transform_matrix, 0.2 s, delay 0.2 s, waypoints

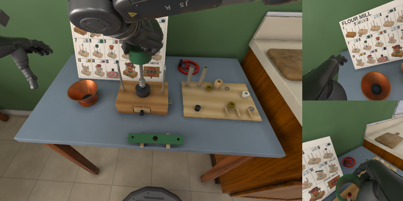R 507 65 1062, 44 25 -86, 50 -87 0, 45, tips 15 6 124, 15 87 125, 6 45 62, -10 43 56, -22 42 51. L 459 358 1003, 6 -25 -97, -97 -26 0, 96, tips 15 36 107, 21 -130 107, 4 -130 108, -13 -130 105, -31 -125 83. Base. Head 4 45. Camera 133 8 1292, 61 4 -79, 6 -100 -1
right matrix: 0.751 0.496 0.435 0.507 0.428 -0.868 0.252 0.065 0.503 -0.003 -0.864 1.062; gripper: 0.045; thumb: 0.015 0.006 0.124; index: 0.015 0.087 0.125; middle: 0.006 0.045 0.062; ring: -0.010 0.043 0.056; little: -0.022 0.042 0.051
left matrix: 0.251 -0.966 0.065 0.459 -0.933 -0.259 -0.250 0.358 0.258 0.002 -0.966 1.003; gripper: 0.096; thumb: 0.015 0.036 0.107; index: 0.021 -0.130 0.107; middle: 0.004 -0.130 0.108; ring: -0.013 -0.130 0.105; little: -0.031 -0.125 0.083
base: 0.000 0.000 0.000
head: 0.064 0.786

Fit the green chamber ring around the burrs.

right matrix: 0.751 0.495 0.437 0.506 0.427 -0.869 0.249 0.065 0.503 0.000 -0.865 1.021; gripper: 0.030; thumb: 0.016 0.028 0.122; index: 0.017 0.065 0.123; little: -0.021 0.041 0.052
left matrix: 0.251 -0.966 0.065 0.459 -0.933 -0.260 -0.250 0.358 0.258 0.002 -0.966 1.002; middle: 0.004 -0.130 0.109; ring: -0.013 -0.131 0.105; little: -0.031 -0.125 0.084
base: 0.000 0.001 0.001
